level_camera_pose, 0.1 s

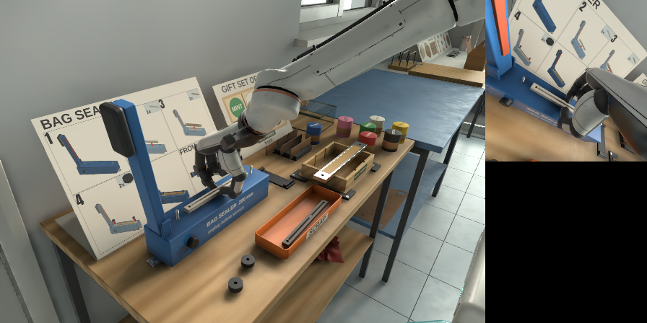R -43 454 662, 2 100 0, -75 2 66, 2, tips 25 49 154, 26 82 157, 9 64 89, -15 61 79, -31 60 72. Camera 1222, 1 49 87, 100 -2 0
R489613416502600500425502566002t500500500i500500500m500500500r500500500l500500500

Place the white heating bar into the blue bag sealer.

R489614416502600500425502566000t501506498i501494497r500501500l501500500
